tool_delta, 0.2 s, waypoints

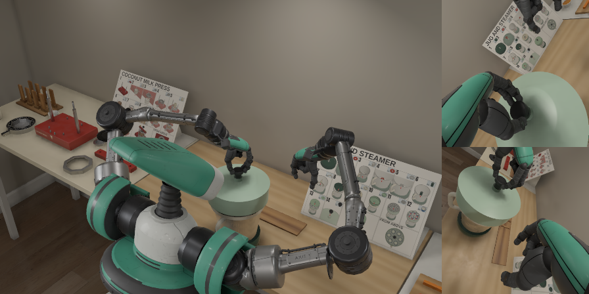R 240 922 1247, 1 100 -1, -61 1 80, 35, tips 15 12 125, 15 81 126, 6 44 74, -10 40 66, -21 39 60. L 42 934 1327, -1 100 0, -91 -1 -42, 26, tips 15 -25 124, 25 -65 125, 6 -66 125, -10 -42 56, -22 -42 51. Base. Camera 1234, -1 54 84, 100 2 0

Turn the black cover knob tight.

R500499499499500500501t500500500i500500500m500500499r500500500l500501499 L500499500501500521486t502472490i498514496m500512496r500498499l501500501 B499500500
